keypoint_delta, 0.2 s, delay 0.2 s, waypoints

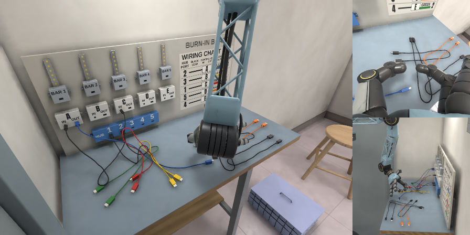R 115 413 545, 11 58 81, 99 -13 -5, 21, tips 0 -23 157, 30 125 157, 0 21 160, -30 125 157. Camera 505, -2 51 86, 100 3 0

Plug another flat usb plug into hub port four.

R564513539384504448360504496t500500500i500500500m500500500r500501500
